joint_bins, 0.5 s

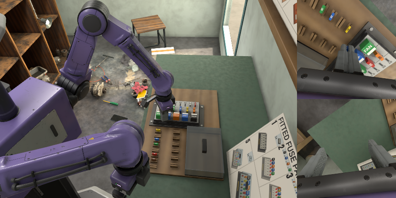R joints 140 6 55 78 115 98 -158, 489 2 293, 0 0 -100, 0 100 0, 94. L joints 162 14 -27 124 3 -39 33, 371 416 100, 0 -1 -100, -73 69 0, 4. Torso joints 748. Base. Camera 701 -223 905, -39 61 -69, 88 47 -7

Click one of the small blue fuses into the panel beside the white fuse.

128 128 128 128 128 128 128 255 109 134 108 92 157 108 167 0 128 128 128 128
